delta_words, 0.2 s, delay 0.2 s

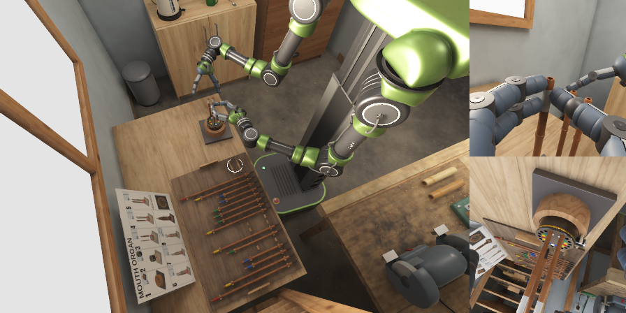R -155 975 873, 1 73 -68, 82 38 43, 126, tips 0 -75 146, 12 74 147, -12 74 147. L -97 887 704, -88 -2 47, 47 -5 88, 3, tips 0 10 145, 12 -9 146, -12 -11 146. Base. Camera 1911, 0 90 45, 100 0 0

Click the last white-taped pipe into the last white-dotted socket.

R right 0 L right 2 down 2 away 2 tipaway 0 close 3t500492497i500509496m500505498 B500500500
